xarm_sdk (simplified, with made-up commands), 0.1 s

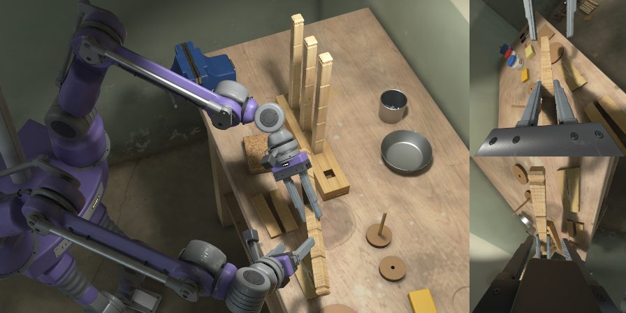R 638 28 172, 8 81 -58, -81 -29 -51, 60. L 634 131 143, 65 -50 -57, -76 -34 -55, 23. Camera 860 -608 1451, -28 51 -81, 90 43 -4
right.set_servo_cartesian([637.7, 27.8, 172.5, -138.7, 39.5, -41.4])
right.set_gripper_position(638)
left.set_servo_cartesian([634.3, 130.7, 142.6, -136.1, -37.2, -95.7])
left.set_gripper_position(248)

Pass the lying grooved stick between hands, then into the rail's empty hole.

right.set_servo_cartesian([655.7, 44.0, 163.4, -135.8, 36.2, -37.1])
left.set_servo_cartesian([631.1, 131.2, 145.9, -135.2, -36.3, -96.6])
left.set_gripper_position(0)
